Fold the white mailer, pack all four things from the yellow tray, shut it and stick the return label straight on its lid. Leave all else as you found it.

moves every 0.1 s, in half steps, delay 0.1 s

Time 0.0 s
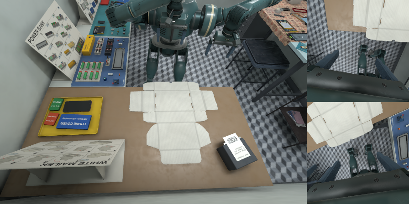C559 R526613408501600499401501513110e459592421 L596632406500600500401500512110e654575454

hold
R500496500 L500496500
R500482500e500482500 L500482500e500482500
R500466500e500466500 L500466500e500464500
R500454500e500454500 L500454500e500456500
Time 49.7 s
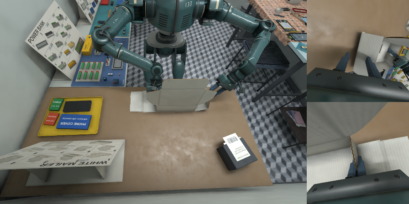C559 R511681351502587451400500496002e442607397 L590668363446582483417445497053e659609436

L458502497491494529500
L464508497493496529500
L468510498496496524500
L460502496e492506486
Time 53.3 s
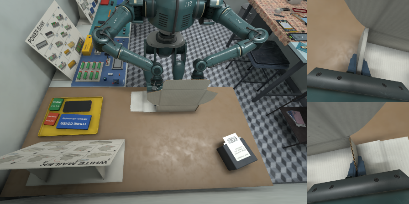C559 R511681351503587451400500495002e442608396 L569679358503584446400500495010e635606407

L493548498
L493548498
hold
hold
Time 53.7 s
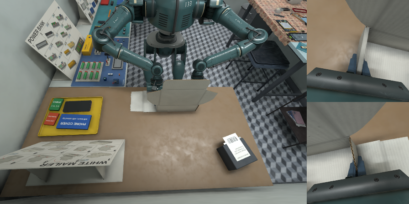C559 R511681351503587451400500495002e442608396 L569680358503585447400501496010e635607407

L493546498499500502500
hold
hold
L493544496
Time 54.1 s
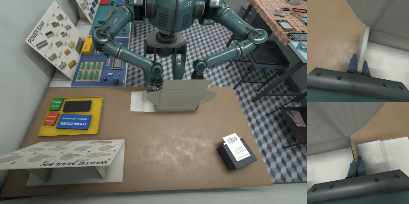C559 R511681351503587451400500495002e442608396 L569680358503585448400501495009e635607407

L493544496499502502509
L493546496
hold
L495546495
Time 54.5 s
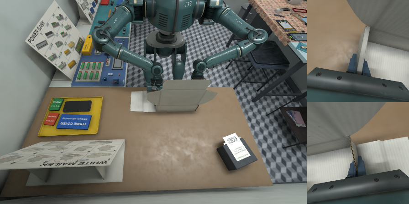C559 R511681351503587451400500495002e442608396 L569680358502585448400500495010e635607407

hold
hold
L495532495496500501490e493510496
L495520495e493504496
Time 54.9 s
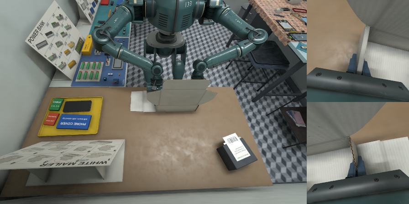C559 R511681351503587451400500495002e442608396 L569680358502586448400500496010e635607407

L493508496e498504499
L493498496
L493494496
L493492496
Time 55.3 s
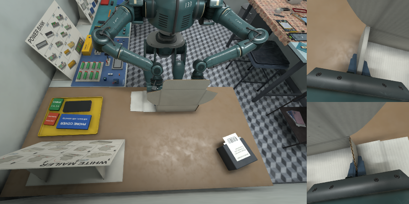C559 R511681351503587451400500495002e442608397 L569680358503586448400501495009e634606407

L493492496
hold
hold
L493506496497502503505
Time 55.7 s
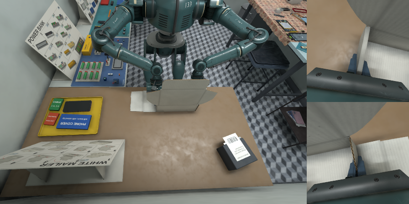C559 R511681351504587451400501495002e441608397 L569680358504586448400501495009e634605406

L493514496
L495520497497500503500
L496526499
L496532499
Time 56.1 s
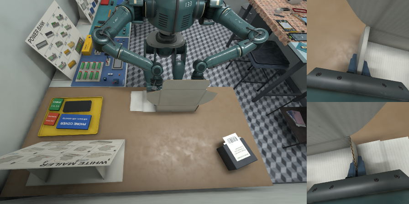C559 R511681351503587451400500495002e442608397 L569680358502586449400500496009e634606407

L496538499
R500516500 L496540499
L496542499
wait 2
L496544499496500501508
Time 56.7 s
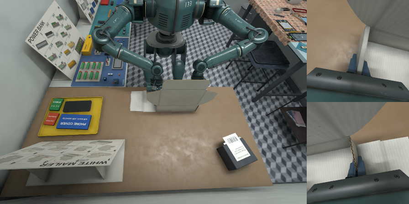C559 R511681351503587451400500495002e442608396 L569680358502586449400500496009e634606407

L496546499
hold
L496546499496500501508
hold
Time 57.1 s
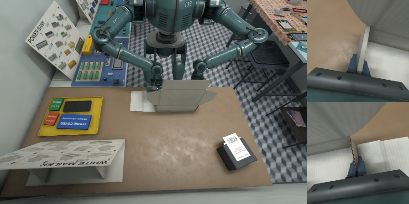C559 R511681351503587451400500495002e442608396 L569681358502586449400500496009e634606407

hold
R499514498498500501518 L499546498
R501510496 L504546499
R500508494
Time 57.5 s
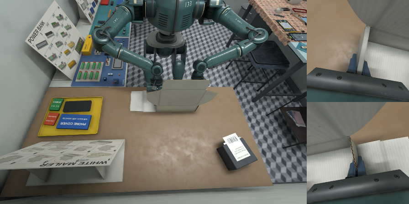C559 R511681351503587451400500495005e442608396 L569681358502586449400500496010e634606407

R503506495 L504546499
R503506495
L504548499
hold
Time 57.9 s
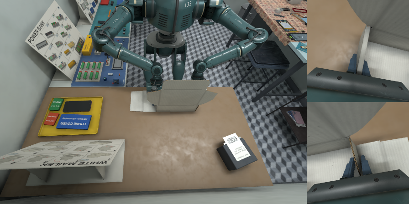C559 R511681351502587450400500495020e442608396 L569681358502586449400500496010e635606407

hold
hold
L506548498496500499500
L506548498495500497500
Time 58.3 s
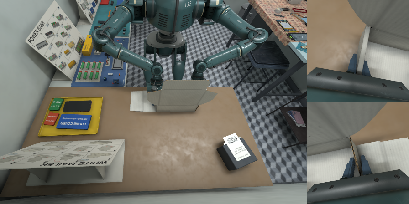C559 R511681351503587450400500495020e442608396 L569681358502586449400500496010e635606407

L508548498495500497508
L508550498
L508552498
hold
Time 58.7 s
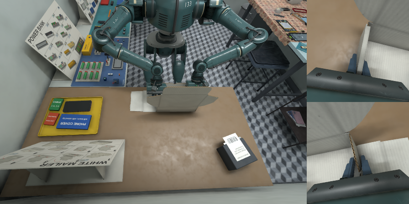C559 R511681351503587450400500495020e442608396 L569681358502586450400501496010e634606407

hold
L508552498
hold
hold
